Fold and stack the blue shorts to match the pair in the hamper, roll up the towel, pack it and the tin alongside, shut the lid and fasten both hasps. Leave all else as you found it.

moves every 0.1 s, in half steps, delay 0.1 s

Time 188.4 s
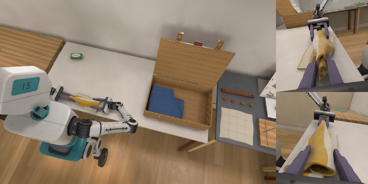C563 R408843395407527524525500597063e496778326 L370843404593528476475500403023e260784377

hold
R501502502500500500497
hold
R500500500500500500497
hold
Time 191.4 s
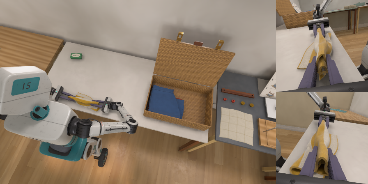C563 R408843395407527524525500597024e496778326 L370843404593528476475500403023e260784377

R502500499500500500497
hold
R500502500
R500502500
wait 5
R499488498498500499500 L501488502498500501500
R499474498496500499500 L501474502496500501500
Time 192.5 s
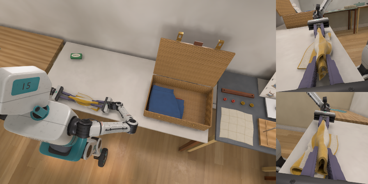C563 R408843395407527523525500597023e496778326 L370843404593528476475500403023e260784377

R499466498496500501500e514474498 L501464502496500501500
R499464498494500502497 L501462502494500502500
R500460500488500503500 L501458504488500503500
R501456502483500505500 L499454504483500505497
R501452504481500507500 L501452504480500503500e494472518
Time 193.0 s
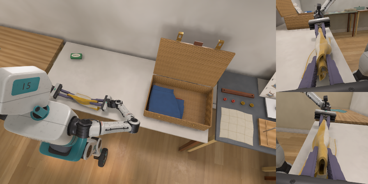C563 R408833394406528522525508597021e499772325 L370833405592528474476492403023e257779379

R501450504479500508500 L501452504478500504500
R502454506479500506500 L502454506479500506500
R502460506479500506500 L502460506479500506500
R503468505475500507500 L502468506475502507500
R502474506469500508500 L502474506471502506500
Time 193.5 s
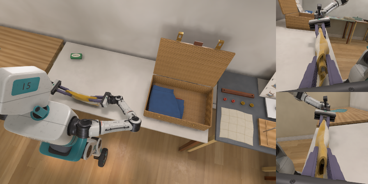C563 R408821396405527516524529593021e501766326 L371821406591527469477471407022e256773383

R502476506468500511500 L502476506467500507500
R502478506468500511500 L502478506467500509500
R502480506467500509500 L502480506469500508500
R502482508467500509500e497490526 L502482506467500509500
R502484508469500508500e496492524 L502484506467500509500
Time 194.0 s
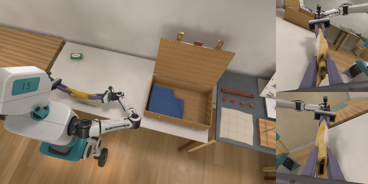C563 R409815397403522509520558579021e501764330 L371815408589523461480443421022e259771387

R502484508469500508500 L502484508469500508497
R502486506467500509500 L502486508469500508500
R502488506467500509500 L502488506467500509500
R502488506467500509500 L502488506467500509500
R502488506467500509497 L502488506469500508500
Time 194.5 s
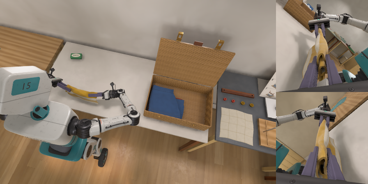C563 R409811399401516503515580558021e500763336 L372811409587517454485420442020e262771391

R502490506469500508500 L502490506467500509500
R501490504467500509500 L502490506467498509500
R501492504467500509500 L502490506467498509500
R502490506467500509500 L501490504467500509500
R502490506467500509500 L501492504467500509500
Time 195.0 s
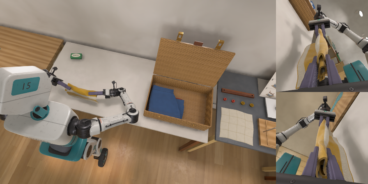C563 R410808401400509499509594533020e498764340 L372808411587510451492406467020e266771394

R501492504467500509500 L499492504467500509500e511498510
R501494502467500509500 L501492504467500509497e511498510
R501494504467500509500 L501492504467500507500e510502506
R501492504467500509500 L501494504467500509500
R502492506467500509500 L501494504467500509500
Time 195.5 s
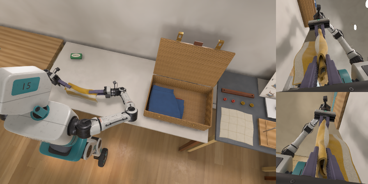C563 R410806402400500497500600499020e496765343 L372806412586500449500400501019e269772396

R501494504467500509500e495500512 L502494506467500509500
R501496504467500509500 L501494504467500509500
R501494504467500509500 L501494504467500509500
R501494502465500509500 L501496502467500509500
R501494504467500509500 L501496504467500509500
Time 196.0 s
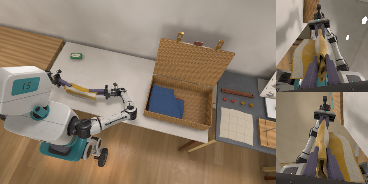C563 R410804403400491499492594468020e495766345 L372804413586491451508406532019e271773397

R501496504467500509500 L501496504465500509500
R501496502467500509500 L501496504465500509500
R501496502467500509500 L501494504467498509500
R501496504467500509500 L501496502467498509500
R501496504467500509500 L501496502467500509500
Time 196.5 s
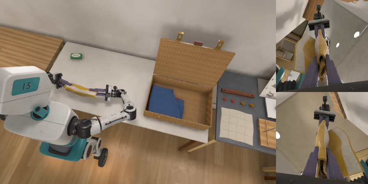C563 R411803404401483503485579440020e494768345 L373803414588483455515421560019e272774396

R501496502468500511500e500496500 L501496504467500509500
R502496501467500509500 L501496504467500509500
R501496504467500509500 L499498502467500509500
R501498504465500509500 L499498502467500509500
R501498502465500509500 L501498502467500509500e494494500
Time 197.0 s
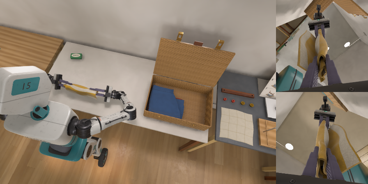C563 R411802405403477509479555419019e494768345 L373802415589477462521445581019e271775395

R501496502467500509500 L501496504467500509500
R501496502467500509500 L501496504467500509500
R501498504467500509500 L501498502467500509500
R503500503467500509500 L501498502467500509500
R502498501467500509500 L501498502467500509500
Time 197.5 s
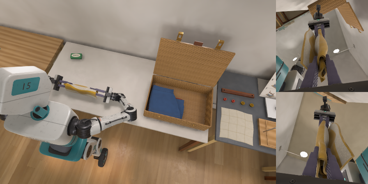C563 R411801406405473517476525406019e495768344 L373801415591474469524475594019e269774395

R501498502467502509500 L501498502465500509500
R501498502469500508500 L499500502469500508500
R501498502481500505500 L499500502481500505500
hold
R500500500
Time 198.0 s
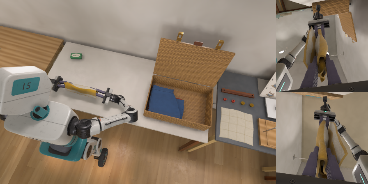C563 R411801406407473524475500403019e496767341 L373801416593473476525500597019e266773393

hold
hold
hold
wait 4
R500502500485500504500e501494502 L500502500485500504500
R500504500471500508500 L500504500471500508500
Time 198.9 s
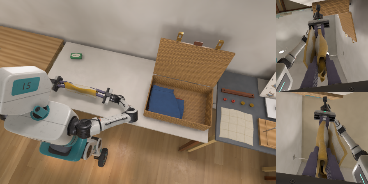C563 R411801406407473524475500403019e496767341 L373801416593473476525500597019e266773393

R501506498467500509500 L499506498467500509500
R501508498467500509497 L499508498467500509500
R500508500465500509500 L499508498467500509500
R500508500465500509500 L498508501465500509500
R499508498467500509500 L500510500465500509500
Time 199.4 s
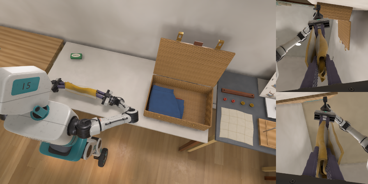C563 R411802406409474531476473407019e498765339 L373802416595474483524526593018e264772392

R499508498467500509500 L499510498467500509500e492490500
R499510498467500509500 L499510498467500509500
R499510498467500509500e503492497 L500510500467500509500
R499512498467500509500e502492499 L499512498467500509500
R500512500467500509500e503492497 L499512498467500509500
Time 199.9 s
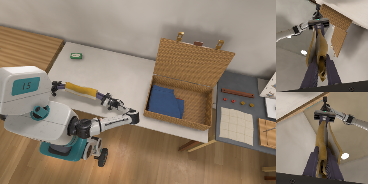C563 R411805405411478540480441422018e499764337 L373805415597478492520559578018e261769391

R501514498467500509500e505494495 L499512498467500509500
R499512498467500509500e505492495 L499512498467500509500
R499512498467500509500 L498512499467500509500
R499512498467500509500 L499514496467500509500
R499516496465500509500 L499516498465500509500
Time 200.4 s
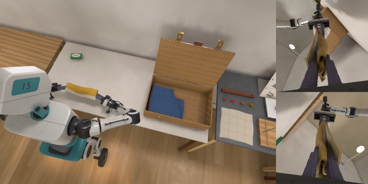C563 R411808405412484546486418444018e500762336 L373809415599484498515582556018e259767390

R499516498465502509500 L499516498465500509500
R499518496465502509500 L499518496465500509500
R501520496463500510500 L499518496465498509500
R501520496465500509500e504496491 L499520496463498510500
R499520496465502509500e502500491 L497522497463500510500
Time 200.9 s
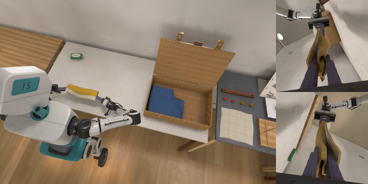C563 R411813404414493550493403475018e501760335 L373813414600492503507596526018e257765389

R498524494465502509500e501500496 L497522495465500509500
R498524494465500509500 L498522494465500509500
R498522494463500510500 L498522494465500509500
R498520494465500509500e502500493 L498522494465500509500
R499520496467502509500 L498522494467498509500
